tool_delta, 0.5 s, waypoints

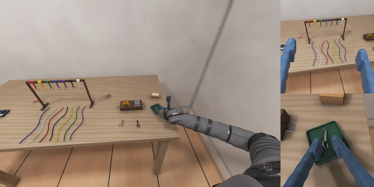R 140 613 586, -20 59 78, 97 0 24, 20. L -610 144 81, 8 38 92, 98 15 -14, 124. Camera 1439, 0 62 78, 100 0 0

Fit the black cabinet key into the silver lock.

R513498470500500500508
